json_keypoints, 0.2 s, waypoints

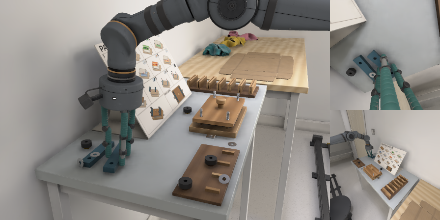R 750 122 21, 10 2 -99, -98 -20 -10, 40. Base. Camera 386 721 416, 34 -86 -37, -93 -36 -2
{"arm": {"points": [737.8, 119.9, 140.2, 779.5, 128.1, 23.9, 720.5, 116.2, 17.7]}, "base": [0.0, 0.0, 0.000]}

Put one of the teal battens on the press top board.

{"arm": {"points": [730.0, 113.2, 163.5, 766.3, 121.4, 46.6, 717.6, 109.3, 41.6]}, "base": [0.0, -0.2, 0.000]}
